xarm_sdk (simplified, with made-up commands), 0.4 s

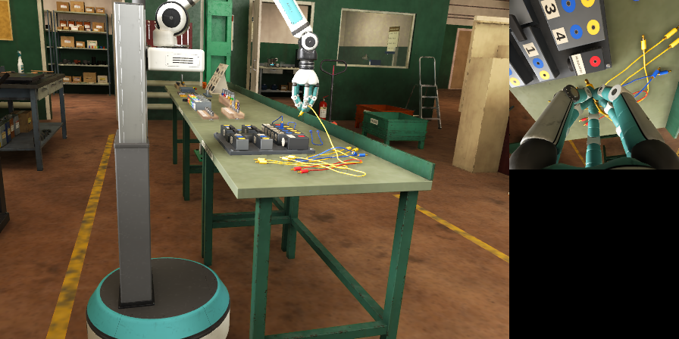R 568 -97 1050, 0 0 -100, 39 -92 1, 10, tips 0 -13 148, 9 -4 144, 9 10 150, -8 10 149, -10 -4 145. Base. Camera -78 -1717 1259, 26 93 -26, 97 -26 4
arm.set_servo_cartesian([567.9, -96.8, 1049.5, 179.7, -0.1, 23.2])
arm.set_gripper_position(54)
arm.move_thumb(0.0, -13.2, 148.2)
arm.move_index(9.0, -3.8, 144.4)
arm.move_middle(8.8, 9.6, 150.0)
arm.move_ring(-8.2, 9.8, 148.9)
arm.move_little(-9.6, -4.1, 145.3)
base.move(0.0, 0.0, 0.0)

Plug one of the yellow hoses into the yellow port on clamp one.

arm.set_servo_cartesian([460.3, -91.0, 1034.2, 179.9, 0.2, 31.8])
arm.set_gripper_position(0)
arm.move_thumb(0.0, -10.3, 146.3)
arm.move_index(6.0, -2.8, 143.1)
arm.move_middle(4.4, 6.2, 146.4)
arm.move_ring(-2.6, 4.3, 145.2)
arm.move_little(-7.0, -3.4, 144.2)
base.move(-0.1, 0.0, 0.0)
